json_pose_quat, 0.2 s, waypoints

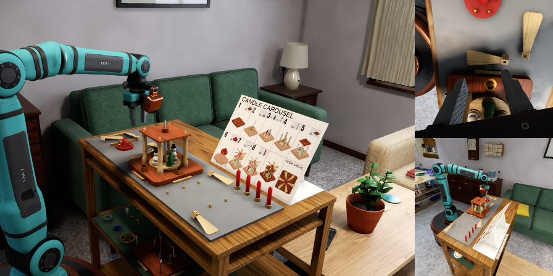R 543 155 161, 0 -1 -100, 97 25 0, 46. Base. Camera -205 -1133 675, 61 70 -36, 77 -64 4
{"arm": {"position": [0.543, 0.155, 0.161], "rotation": [0.002, 0.612, 0.791, -0.004], "gripper": 0.046}, "base": [0.000, 0.000, 0.000]}

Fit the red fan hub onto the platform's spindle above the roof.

{"arm": {"position": [0.540, 0.221, 0.125], "rotation": [0.001, 0.619, 0.786, 0.002]}}
